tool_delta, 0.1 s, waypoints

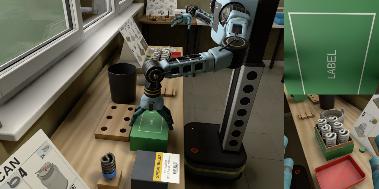R 279 373 1643, -53 30 -79, -83 0 56, 112, tips 19 -66 131, 19 66 131, -19 66 131, -19 -66 131. L 35 530 680, 0 100 0, 99 0 -15, 112, tips 18 76 125, 19 -76 125, -19 -76 125, -19 76 125. Base. Camera 1373, 0 51 86, 100 0 0

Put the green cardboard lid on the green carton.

R500500500t500500500i500500500m500500500r500500500 L500500498500500500500t500494503i500508504m500508504r500492504 B500500500
